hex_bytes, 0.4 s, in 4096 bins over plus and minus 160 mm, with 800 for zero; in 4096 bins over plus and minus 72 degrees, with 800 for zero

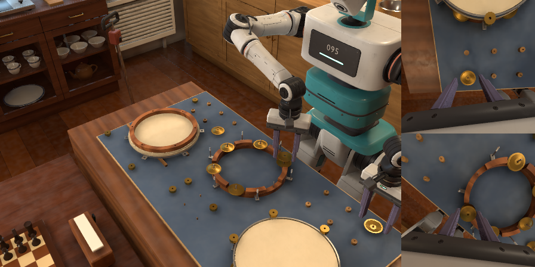R 236 892 987, 0 100 0, -94 0 35, 49. L 445 907 717, 0 100 0, -64 0 77, 64. Base. Camera 953, -3 62 78, 100 5 0

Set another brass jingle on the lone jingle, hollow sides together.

8007FD8E0800800800AA07F58078B18008008007F6800800800
